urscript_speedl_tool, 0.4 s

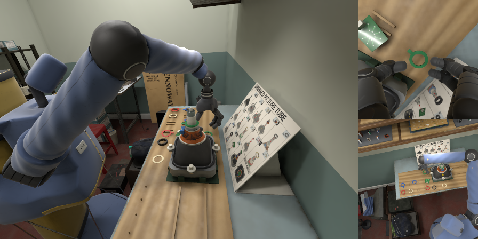R 107 474 753, -1 100 -1, 91 1 41, 50, tips 0 -37 160, 15 35 162, -15 35 162. Base. Camera 522, -4 48 88, 100 8 0

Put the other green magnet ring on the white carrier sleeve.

speedl(in_tool([0.001, 0.001, 0.005, 0.00, 0.00, 0.00]), a=5)
rq_move(172)
set_thumb([0.000, 0.000, 0.000])
set_index([0.000, 0.000, 0.000])
set_middle([0.000, 0.000, 0.000])
set_base([0.000, 0.000, 0.000])
